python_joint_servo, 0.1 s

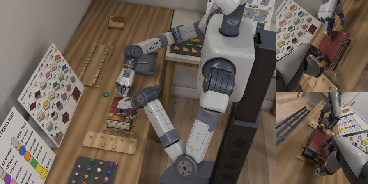R joints 37 36 -56 105 77 -58 -37, 449 -24 71, 1 18 -98, 9 98 18, 41, tips 15 8 117, 15 86 118, 6 43 74, -10 40 66, -21 39 60. L joints 7 28 -26 132 24 -85 12, 415 124 90, 0 2 -100, -86 51 1, 12, tips 16 -32 124, 23 -60 124, 5 -60 124, -10 -40 63, -21 -39 57. Torso joints 735. Base. Camera 230 1342 1325, 9 -75 -66, -98 -17 6
right.servo_j([0.652, 0.625, -0.974, 1.839, 1.342, -1.005, -0.648])
right.gripper.move(0.041)
right.move_thumb(0.015, 0.008, 0.117)
right.move_index(0.015, 0.086, 0.118)
right.move_middle(0.006, 0.043, 0.074)
right.move_ring(-0.010, 0.040, 0.066)
right.move_little(-0.021, 0.039, 0.060)
left.servo_j([0.120, 0.494, -0.456, 2.305, 0.426, -1.487, 0.208])
left.gripper.move(0.012)
left.move_thumb(0.016, -0.032, 0.124)
left.move_index(0.023, -0.060, 0.124)
left.move_middle(0.005, -0.060, 0.124)
left.move_ring(-0.010, -0.040, 0.063)
left.move_little(-0.021, -0.039, 0.057)
torso.move(0.735)
base.move(0.000, 0.000, 0.000)

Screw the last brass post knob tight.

right.servo_j([0.650, 0.626, -0.974, 1.837, 1.344, -1.004, -0.651])
right.move_thumb(0.015, 0.009, 0.118)
left.servo_j([0.245, 0.639, -0.477, 2.180, 0.909, -1.364, -0.245])
left.gripper.move(0.000)
left.move_thumb(0.017, -0.053, 0.116)
left.move_index(0.022, -0.050, 0.121)
left.move_middle(0.005, -0.052, 0.121)
left.move_ring(-0.010, -0.040, 0.061)
left.move_little(-0.021, -0.039, 0.055)
